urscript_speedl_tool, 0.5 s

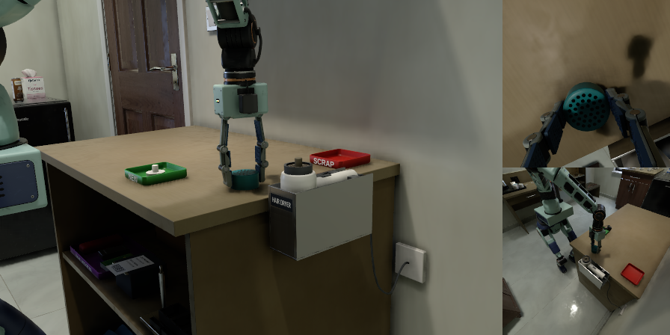R -24 241 970, 0 100 -1, 92 0 38, 58. Base. Camera 271, -1 23 97, 100 4 0

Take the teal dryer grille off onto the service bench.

speedl(in_tool([-0.001, -0.001, 0.007, 0.00, 0.00, -0.01]), a=5)
rq_move(116)
set_base([0.000, 0.000, 0.000])
